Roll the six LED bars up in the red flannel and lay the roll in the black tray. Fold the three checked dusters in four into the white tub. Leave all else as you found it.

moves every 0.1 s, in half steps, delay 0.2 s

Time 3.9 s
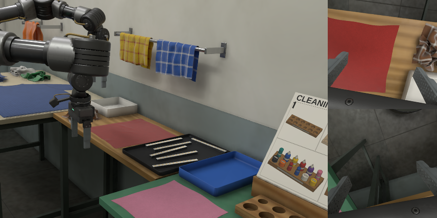C516 R433619557500600500447500585110e452537502 L428595675500600500447500585110e368510682

hold
L497500503503502499500
L491500510507508498500
L481502519514514496500
L470504526518520495500
L467504529521524494500
L467504531523524495500
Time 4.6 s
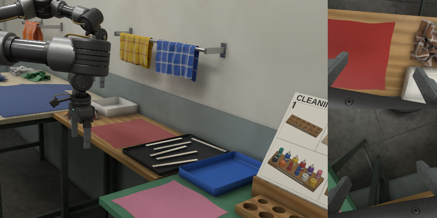C516 R433619557500600500447500585110e452537502 L425595678502600508454494589110e366509685

L467504531523524493500
L467504531523524493500
L467504531523526495500
L466504533523526495500e477482518
L466506533523524495500
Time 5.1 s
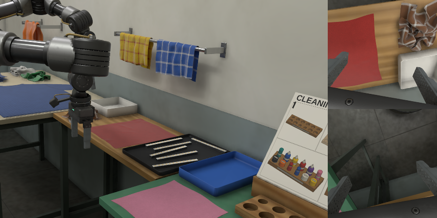C516 R433619557500600500447500585110e452537502 L417596685511596525472479594110e359505692

L467504531523524493500
L467504531523524493500
L466504533523524495500
L467506531523524495500
L466506533525524495500
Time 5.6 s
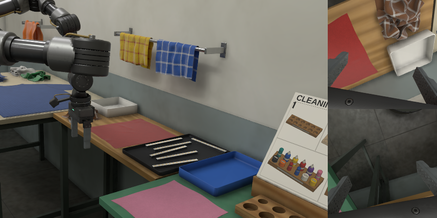C516 R433619557500600500447500585110e452537502 L409597693522589540490462592110e354502696

L467506531525526493500
L466504533523524493500
L467504531523524493500e479500518
L466504533523524495500
L467504531523526495500
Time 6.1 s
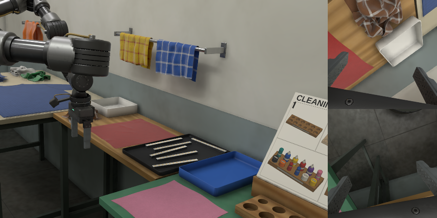C516 R433619557500600500447500585110e452537502 L401598701536579550506444583110e349503701

L467504531523526495500
L466506533523524493500
L466506533523524493500
L467506531523524493500e450544549
L467504529523526493500e425560564
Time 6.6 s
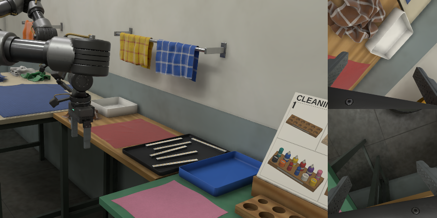C516 R433619557500600500447500585110e452537502 L393600708551566555519429568110e342507708

L470506528521522494500e406570568
L473504525518518495500e391572563
L478506516514516496500e371576559
L481506513512516495500e344582554
L484506510510514495500e337588542
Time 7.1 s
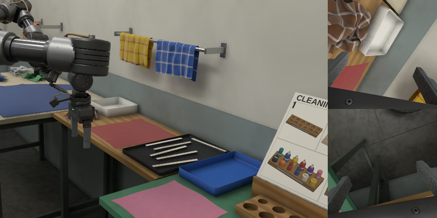C516 R433619557500600500447500585110e452537502 L387601714563555554527419552110e320522723

L487496515510510495500e351582525
L491486514508506496500e405550509
Le453520502
L506492496501502498500e487508500
Le496504499
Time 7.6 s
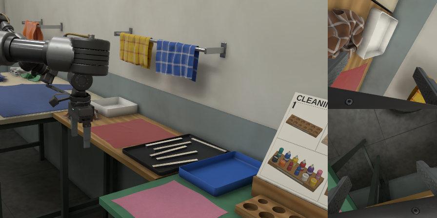C516 R433619557500600500447500585110e452538502 L383601718568550554528415544110e293537729

hold
hold
B504500501
B514500505
B529500509
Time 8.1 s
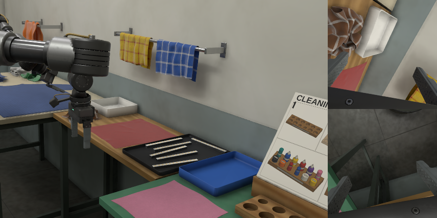C516 R433619557500600500447500585110e452537503 L384601718568550554527415544110e293537729

B542500513
B553501517
B559501520
B562501520
B562501518
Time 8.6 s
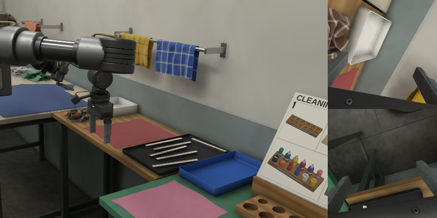C516 R453619576500600500443500582110e474537522 L396601734565550557525415546110e304537740

B558501518
B549501515
B538501512
B524500507
hold
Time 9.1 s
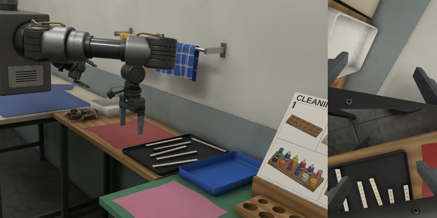C516 R476619600500600500438500579110e500537548 L409602754561550561523415547110e316537754

hold
hold
hold
hold
hold
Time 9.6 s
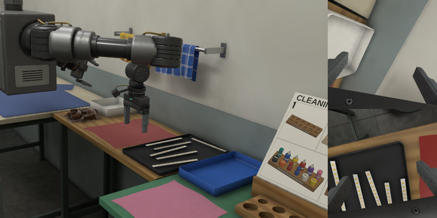C516 R477619601500600500438500578110e502537549 L410601755561550561522415547110e318537756

hold
hold
R515506501500500500497e499494497
R532516504500502500490e498488493
R556528508e497484495
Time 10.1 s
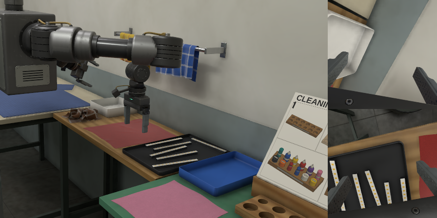C516 R477619602500600500438500578110e502537549 L410601755561550561522415547110e318537756

R570536510500502500493e500480500
R579540511500502500500e500480506
R580540511501504498493e501490509
R580540511e503506511
R580538511501502498493e502516513
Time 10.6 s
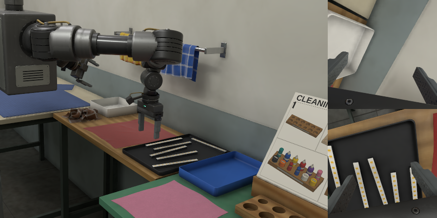C516 R493627604500600500440500580086e502533550 L410601755561550561522415547110e318537756

R580540511500502500500e500522519
R577538510502504501497e502522520
R562530510
R542520507501502498500
R520512502
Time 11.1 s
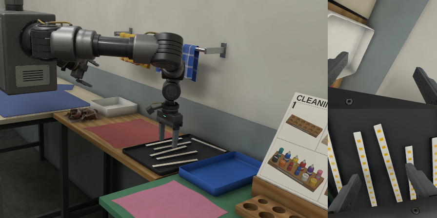C516 R512636607499600500442499581076e502538554 L410601755561550561522415547110e318537756

R508504501
hold
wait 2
R499506502
R499512502
R500522500
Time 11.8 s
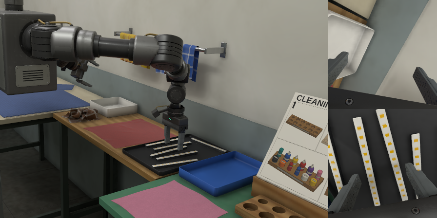C516 R515638607500600500442500581076e502539556 L410601755561550561522415547110e318537756

R500528500
R500526500
R500518500
hold
R500504500
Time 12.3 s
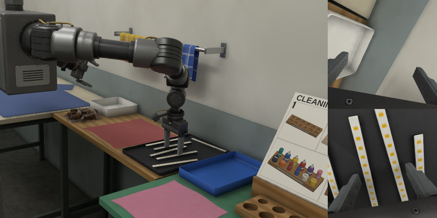C516 R515643607500600500442500581076e502542557 L410601755561550561522415547110e318537756

hold
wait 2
R501500498
R501502498
R501506498
R500508500
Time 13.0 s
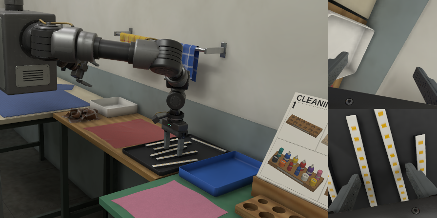C516 R515644607500600500442500581076e502543557 L410601755561550561522415547110e318537756

R500508500
R500506500
R500506500
R500508500
R500508500
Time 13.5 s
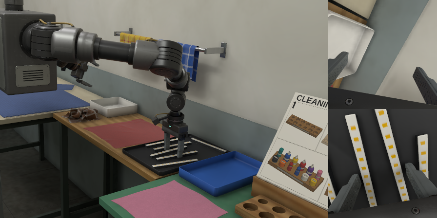C516 R515646607500600500442500581076e502544557 L410601755561550561522415547110e318537756

R501508498
R501506498
R500506500
R500506500
R500500500
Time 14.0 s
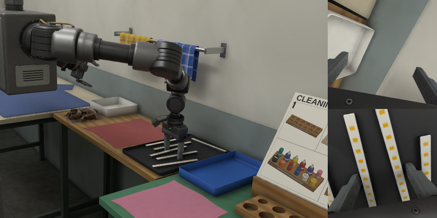C516 R515648607500600500442500581076e502545557 L410601755561550561522415547110e318537756

hold
hold
hold
hold
hold
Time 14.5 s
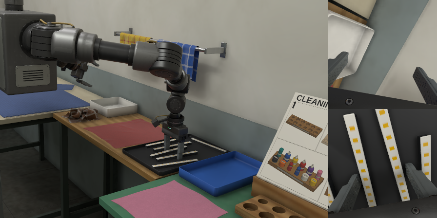C516 R515648607500600500442500581076e502545557 L410601755561550561522415547110e318537756

R500498500500500500496
R500496500
R500496500500500500496
hold
R500498500500500500496
hold
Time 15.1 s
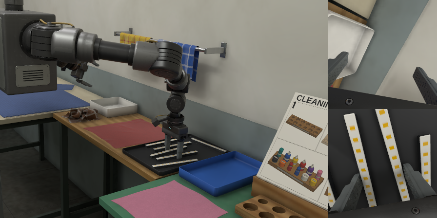C516 R515647607500600500442500581068e502545557 L410601755561550561522415547110e318537756

R500500500500500500496
hold
R500500500500500500496
R500500500
hold
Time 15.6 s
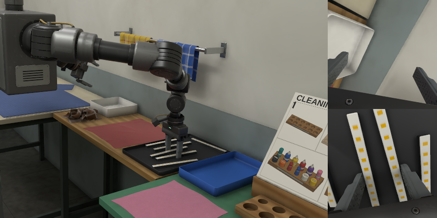C516 R515647607500600500442500581056e502545557 L410601755561550561522415547110e318537756

R500500500500500500496
hold
R500500500500500500496
hold
R500500500500500500496
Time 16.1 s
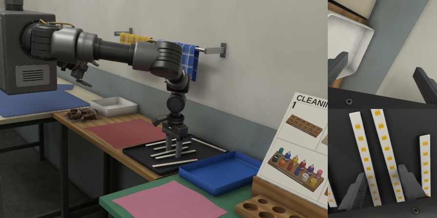C516 R515647607500600500442500581048e502545557 L410601755561550561522415547110e318537756

hold
R498500499500500500496
hold
R500500500500500500495
hold
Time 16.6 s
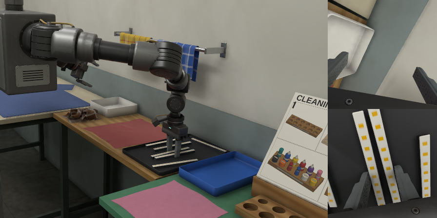C516 R515647607500600500442500581040e502545557 L410601755561550561522415547110e318537756

R500500500500500500496
hold
R500500500500500500496
hold
R500498500500500500496
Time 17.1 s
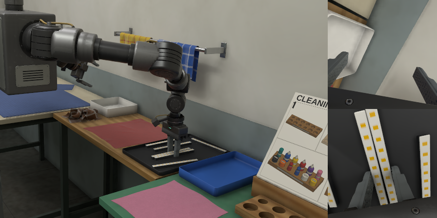C516 R515647607500600500442500581028e502545557 L410601755561550561522415547110e318537756

hold
R500500500500500500496
hold
hold
hold
R500500500500500500505
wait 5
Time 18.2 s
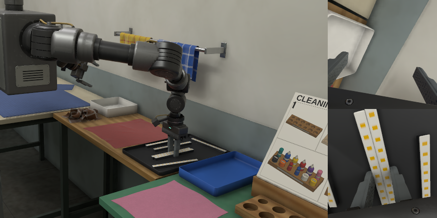C516 R515647607500600500442500581027e502545557 L410601755561550561522415547110e318537756

hold
hold
hold
hold
hold
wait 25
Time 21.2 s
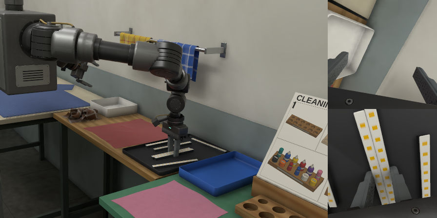C516 R515647607500600500442500581027e502545557 L410601755561550561522415547110e318537756

hold
hold
hold
hold
hold
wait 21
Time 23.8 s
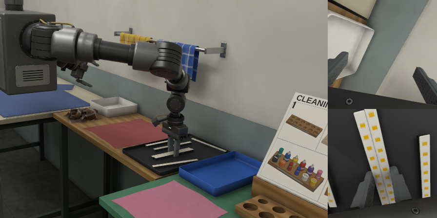C516 R515647607500600500442500581027e502545557 L410601755561550561522415547110e318537756

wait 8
R498484499
R498468499500498500500
R496452501501496498500
R491448503500492500500
R489458507500484500500
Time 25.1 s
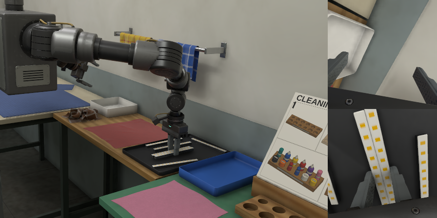C516 R515643607500600500441500581027e502542556 L410601755561550561522415547110e318537756

R488474511500474500500
R483488513500468500500
R480490517500466500500
R477492520500466500500e500486519
R474490523500464500500
